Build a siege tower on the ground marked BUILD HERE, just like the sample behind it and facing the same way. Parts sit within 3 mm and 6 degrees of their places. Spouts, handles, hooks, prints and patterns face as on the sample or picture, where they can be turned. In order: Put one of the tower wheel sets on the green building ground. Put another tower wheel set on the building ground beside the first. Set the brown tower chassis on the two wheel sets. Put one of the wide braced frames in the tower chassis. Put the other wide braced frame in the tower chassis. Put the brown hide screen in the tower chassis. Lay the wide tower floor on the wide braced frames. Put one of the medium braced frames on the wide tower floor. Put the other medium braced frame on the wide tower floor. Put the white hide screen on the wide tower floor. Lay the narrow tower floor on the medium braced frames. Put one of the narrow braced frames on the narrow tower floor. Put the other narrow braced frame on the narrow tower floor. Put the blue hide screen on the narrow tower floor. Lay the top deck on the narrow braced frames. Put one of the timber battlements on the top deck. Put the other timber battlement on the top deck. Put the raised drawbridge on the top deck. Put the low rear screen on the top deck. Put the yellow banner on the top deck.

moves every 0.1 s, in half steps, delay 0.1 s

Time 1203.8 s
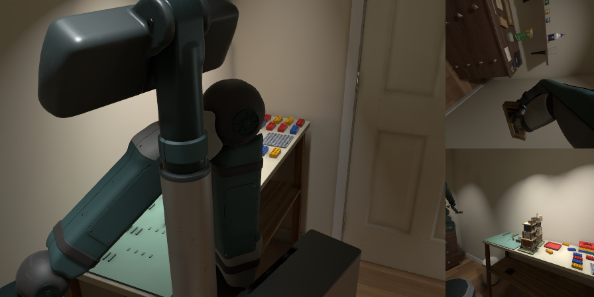C526 R396653364446580525454497411003t516537624i522555626m504555625e502563410

B500500457
B500500451
B500500445
B500500440
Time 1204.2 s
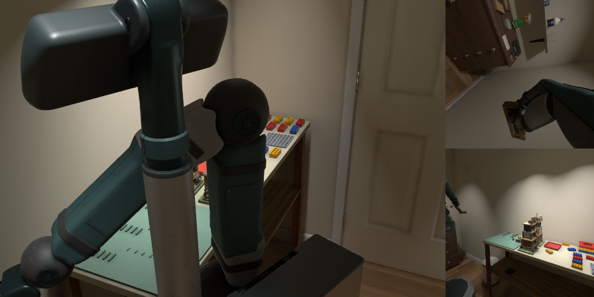C526 R393653378449580532444497418003t516537624i522555626m504555625e504563410

Rm500496498 B500500435
B500500430
R499500503500500500500 B500500427
B500500423
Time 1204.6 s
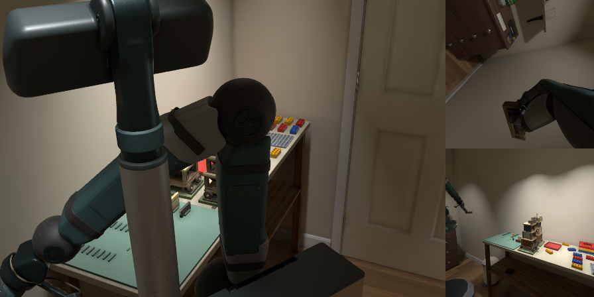C526 R391653400456580541429497430003t516537624i522555626m504555625e506563410

B500500420
B500500417
B500500416
B500500415
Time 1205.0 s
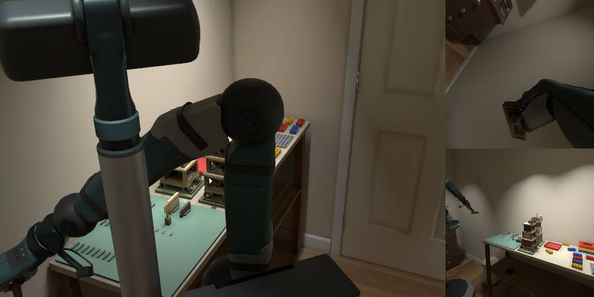C526 R395654427467580550414497448003t516537624i522555626m504555625e509563410

B500500413
B500500412
B500500413
B500500414
